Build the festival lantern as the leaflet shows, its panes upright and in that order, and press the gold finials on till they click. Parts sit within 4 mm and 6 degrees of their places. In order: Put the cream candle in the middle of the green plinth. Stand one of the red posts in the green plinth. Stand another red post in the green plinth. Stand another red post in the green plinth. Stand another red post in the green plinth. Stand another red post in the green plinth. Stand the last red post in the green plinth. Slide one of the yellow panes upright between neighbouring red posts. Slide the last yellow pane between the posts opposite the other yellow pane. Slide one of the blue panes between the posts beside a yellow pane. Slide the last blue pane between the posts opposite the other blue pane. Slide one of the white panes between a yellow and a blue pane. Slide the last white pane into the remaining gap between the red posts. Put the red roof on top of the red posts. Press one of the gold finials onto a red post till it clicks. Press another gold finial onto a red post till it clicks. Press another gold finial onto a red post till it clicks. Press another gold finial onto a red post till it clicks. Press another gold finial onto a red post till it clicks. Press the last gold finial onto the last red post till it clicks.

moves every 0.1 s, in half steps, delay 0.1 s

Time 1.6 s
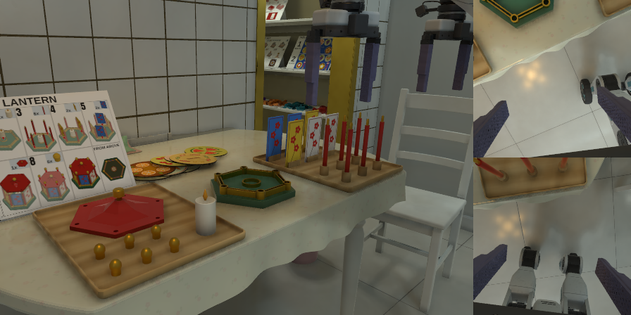C515 R639521505500600500591500541128e711457526 L555521446500600500591500541128e560467372

hold
R500494500 L500494500
R500480500e500482500 L500480500e500482500
R500464500e500464500 L500464500e500464500
R500456500e500456500 L500454500e500456500
R500456500e500458500 L500456500e500458500
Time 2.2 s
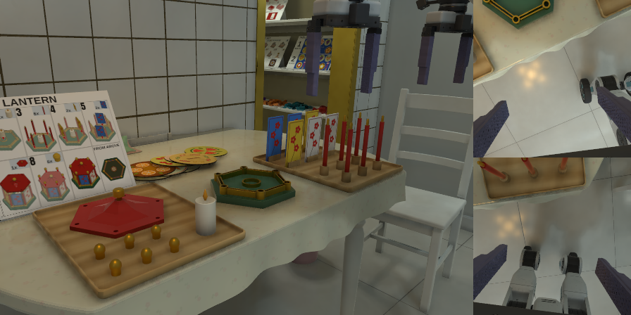C515 R639515505500600500591500541128e711453526 L555516446500600500591500541128e560463372

R500462500e500460500 L500462500e500460500
R500476500e501470502 L500476500e499468498
hold
hold
hold
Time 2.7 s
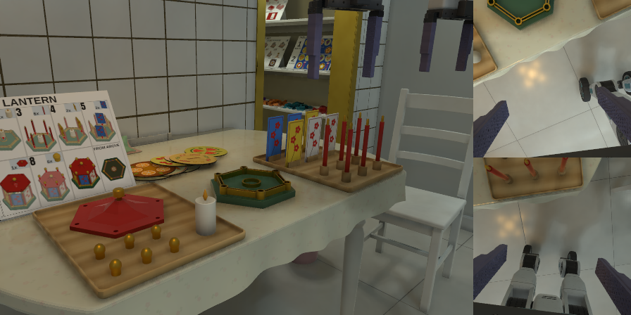C515 R639509505500600500591500541128e711444526 L555509445500600500591500541128e560454372

hold
hold
B500500501
B500500506
B500500514
B500500523
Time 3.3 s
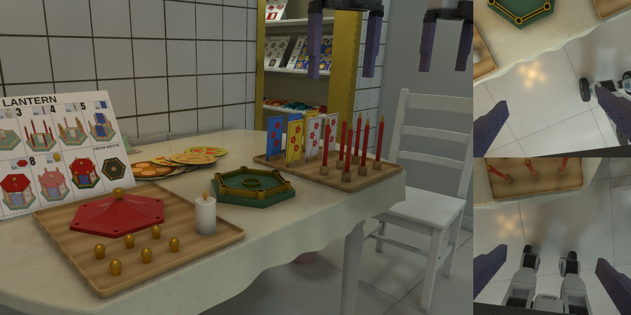C515 R638508505500600500591500542128e710445526 L555509445500600500591500542128e561454371

R499500498 L499500498 B500500531
B500500538
B500500545
B500500551
L499500498 B500500557
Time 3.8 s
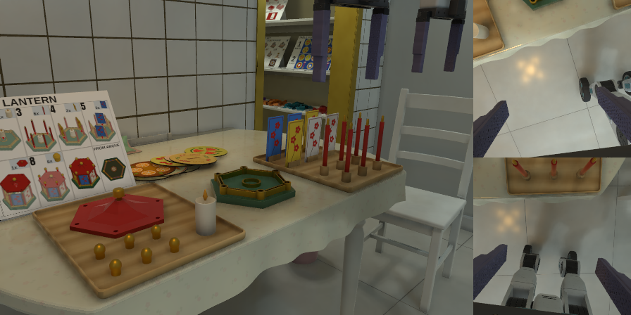C515 R628508498500600500585500553128e697445529 L554509428500600500585500553128e569454355

B500500562
R499500498 B500500567
B500500572
B499500575
L501500497 B499500578
